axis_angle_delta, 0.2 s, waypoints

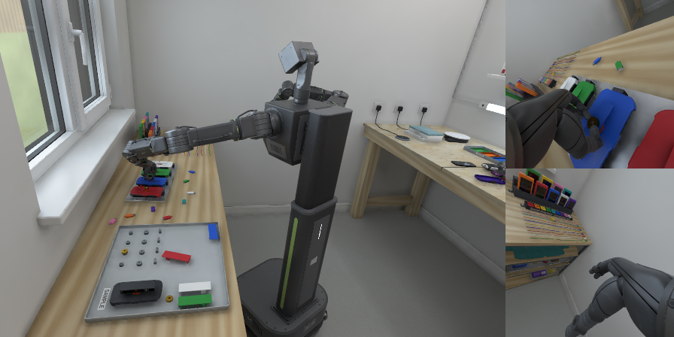R 481 -266 1083, 0 -1 -100, 100 0 0, 81, tips 13 -11 103, 20 90 104, 5 89 105, -8 34 55, -18 33 50. L 513 477 843, 0 0 -100, -54 84 1, 7, tips 17 -25 91, 15 -52 93, 6 -38 53, -9 -36 47, -18 -35 43. Base. Camera -749 980 1525, 67 -62 -42, -65 -76 8

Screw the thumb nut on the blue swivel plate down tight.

right position: 0.0 0.1 0.0; rotation: -0.08 -0.38 0.92 0.5; gripper: 8.0; thumb: 0.0 0.0 0.0; middle: 0.0 0.0 0.0; ring: 0.0 0.0 -0.1; little: 0.0 0.0 -0.1
left position: 0.0 0.0 0.0; rotation: -0.36 -0.21 -0.91 0.2; gripper: 0.0; thumb: 0.1 0.0 0.0; index: 0.0 0.1 0.0; middle: 0.0 0.1 0.1; ring: 0.0 0.0 0.0; little: 0.1 0.1 0.1
base: 0.0 0.0 0.0
